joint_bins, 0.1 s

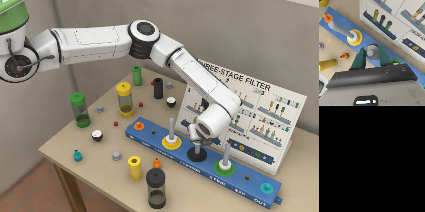R joints 31 82 109 74 -70 -96 33, 607 -426 129, 41 32 -86, 61 -79 0, 38. Torso joints 498. Base. Camera -144 -689 1002, 65 35 -68, 45 -89 -3

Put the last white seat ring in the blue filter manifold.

130 123 131 122 130 133 129 91 128 128 128 128
